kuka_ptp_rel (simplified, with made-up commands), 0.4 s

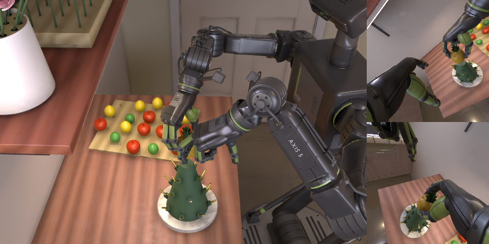R joints 97 6 -71 79 78 -71 52, 505 147 286, -16 30 -94, 88 48 1, 43, tips 15 16 124, 24 74 125, 6 74 125, -10 43 56, -22 42 51. L joints 102 57 -56 100 86 -99 26, 471 281 362, 0 0 -100, -96 26 0, 96, tips 15 11 123, 24 -105 124, 6 -105 125, -10 -40 66, -21 -39 60. Torso joints 406. Base. Camera 623 878 1015, -11 -74 -66, -99 17 -2

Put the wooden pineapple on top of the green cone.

R: PTP_REL {A1 -0.50, A2 0.55, A3 -0.27, A4 1.03, A5 -0.52, A6 0.18, A7 0.34}
R: GRIP(28.3)
